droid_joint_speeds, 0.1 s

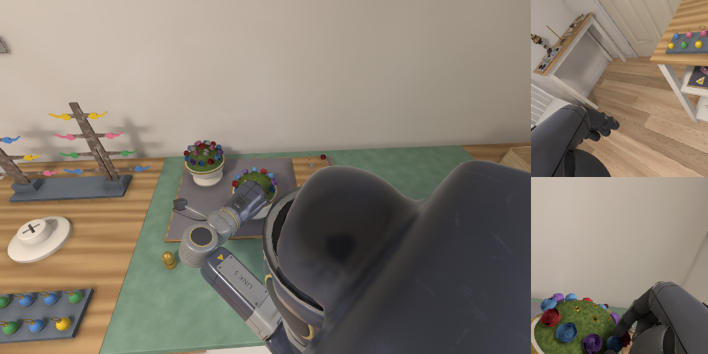R joints 22 -3 -13 110 -78 -87 85, 336 -469 120, 10 -67 -74, -21 -74 64, 7, tips 15 31 124, 15 62 125, 7 44 71, -10 41 63, -21 39 57. L joints 83 72 -46 100 73 -98 3, 422 443 294, 0 0 -100, -100 0 0, 96, tips 15 12 123, 21 -106 124, 4 -106 125, -13 -107 122, -28 -104 102. Torso joints 531. Base. Head -60 43. Camera 73 -71 638, 36 -63 -68, -87 -50 0

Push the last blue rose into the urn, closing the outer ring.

[0.00, 0.00, 0.00, 0.00, 0.00, 0.00, 0.00, 0.96, 0.000, 0.000, 0.000, 0.000, 0.000, 0.000, 0.000, 0.000, 0.000, 0.000, 0.000, 0.000, 0.000, 0.000, 0.000, 0.00, 0.00, 0.00, 0.00, 0.00, 0.00, 0.00, 0.00, 0.000, 0.000, 0.000, 0.000, 0.000, 0.000, 0.000, 0.000, 0.000, 0.000, 0.000, 0.000, 0.000, 0.000, 0.000, 0.000, 0.000, 0.000, 0.00, 0.00, 0.00]
